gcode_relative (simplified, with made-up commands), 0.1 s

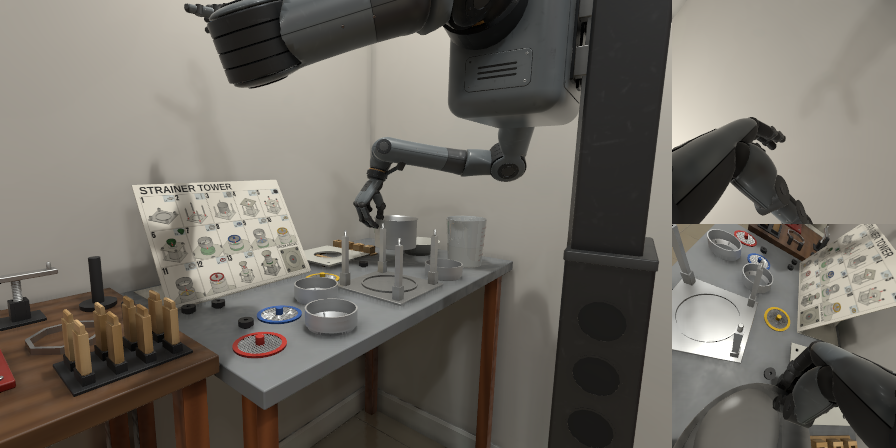R 486 -241 130, -18 -30 -94, 48 81 -35, 0, tips 17 36 122, 24 51 123, 6 51 124, -13 41 58. L 653 230 631, 81 59 4, -59 81 -7, 96, tips 17 13 122, 29 -106 123, 6 -107 125, -18 -107 121. Base. Camera -131 775 312, 60 -79 -15, -80 -60 0

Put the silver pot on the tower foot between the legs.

T1 G91 G1 X3.8 Y8.0 Z20.4 A-0.3 B0.0 C-0.5 S0.0
T1 M100 (ring) 0.0 1.0 -0.5
